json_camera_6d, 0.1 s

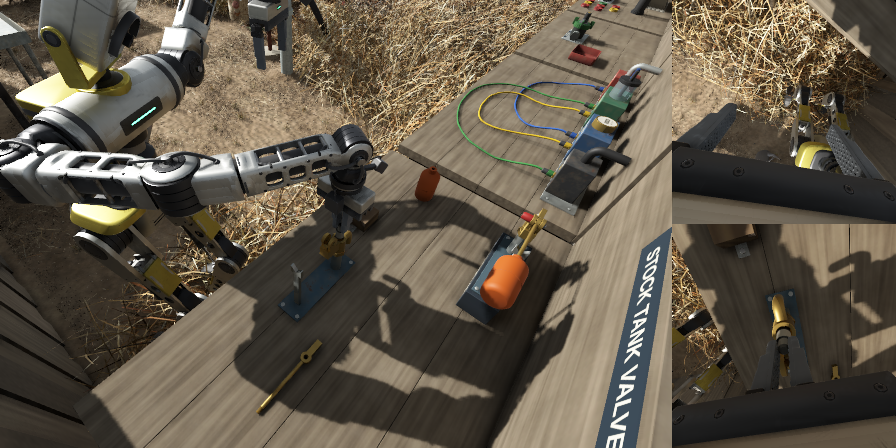R 11 1 736, -8 64 76, 77 52 -37, 12. L -160 -426 835, -8 65 76, -31 71 -63, 110. Base. Camera 731, 8 -65 -76
{"right": {"position": [0.011, 0.001, 0.736], "rotation": [0.636, -0.556, 0.535, 0.768, 0.524, -0.367], "gripper": 0.012}, "left": {"position": [-0.160, -0.426, 0.835], "rotation": [0.946, 0.286, -0.150, -0.314, 0.706, -0.634], "gripper": 0.110}, "base": [0.000, 0.000, 0.000]}

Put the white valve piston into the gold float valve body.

{"right": {"position": [0.011, 0.005, 0.740], "rotation": [0.636, -0.556, 0.535, 0.768, 0.524, -0.368], "gripper": 0.000}, "left": {"position": [-0.160, -0.426, 0.835], "rotation": [0.946, 0.286, -0.150, -0.314, 0.706, -0.634], "gripper": 0.110}, "base": [0.000, 0.000, 0.000]}
